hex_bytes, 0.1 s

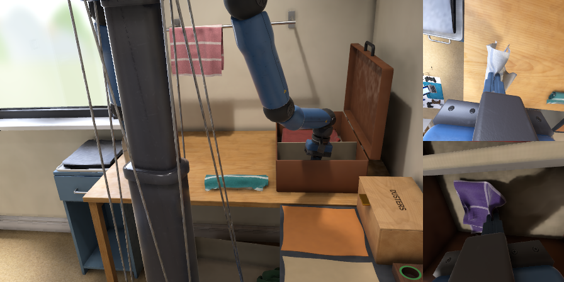R 360 704 1318, -17 99 0, 98 17 -3, 3. L -433 582 1590, 5 100 -1, 99 -5 -16, 3. Base. Camera 1516, -3 38 92, 100 8 0

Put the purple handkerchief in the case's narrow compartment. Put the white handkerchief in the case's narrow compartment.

800800800800800800F42800800800800800800FF8800800800
